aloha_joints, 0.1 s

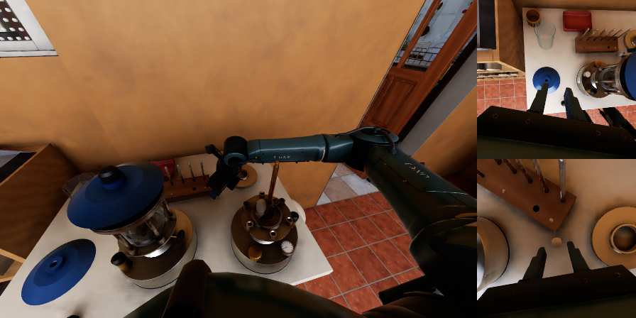R joints 80 31 -92 105 -111 68 33, 469 -33 53, 24 25 -94, 70 -71 -1, 42. L joints 129 99 -89 129 -76 99 19, 320 379 289, 40 -12 -91, -26 -96 1, 32. Torso joints 351. Base. Camera 112 -20 488, 75 -18 -64, -23 -97 0
[2.243, 1.727, -1.560, 2.260, -1.333, 1.735, 0.327, 0.29, 1.391, 0.532, -1.602, 1.832, -1.933, 1.184, 0.573, 0.38, 0.351, 0.000, 0.000, 0.000]

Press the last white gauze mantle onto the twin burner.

[2.243, 1.726, -1.559, 2.260, -1.333, 1.735, 0.328, 0.29, 1.363, 0.495, -1.614, 1.772, -1.959, 1.157, 0.560, 0.38, 0.351, 0.000, 0.000, 0.000]
